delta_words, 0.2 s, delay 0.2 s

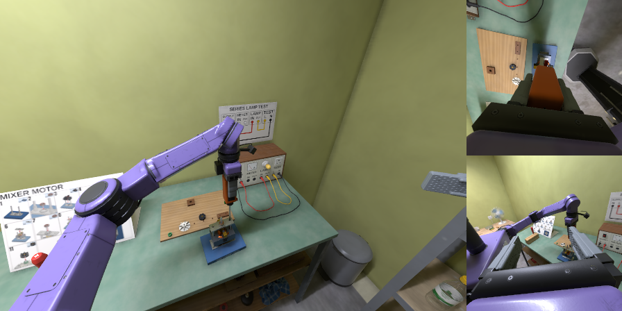R 265 145 129, -91 7 41, 41 -1 91, 94. L -13 384 436, 0 100 0, 34 0 -94, 46. Base. Camera 1510, 0 50 87, 100 0 0

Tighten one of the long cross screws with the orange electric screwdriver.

R right 0 L left 1 down 9 near 1 tipaway 0 close 10 B500500500
